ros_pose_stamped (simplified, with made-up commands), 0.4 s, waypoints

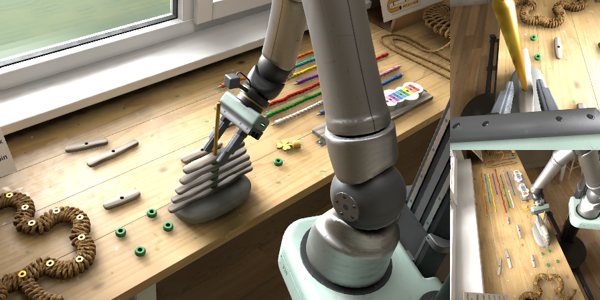R 204 -304 907, 62 28 -73, 41 -91 0, 37. Base. Camera 449 481 1617, -24 -72 -65, -96 26 7
pose: {position: {x: 0.2038, y: -0.3041, z: 0.9070}, orientation: {x: -0.909, y: -0.196, z: -0.359, w: 0.079}}
gripper: {position: 0.0371}
base: {forward: 0.0000, left: 0.0000, turn_left: 0.000}

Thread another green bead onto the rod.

pose: {position: {x: 0.1971, y: -0.3070, z: 0.9144}, orientation: {x: -0.910, y: -0.196, z: -0.358, w: 0.078}}
base: {forward: -0.0002, left: -0.0001, turn_left: 0.000}
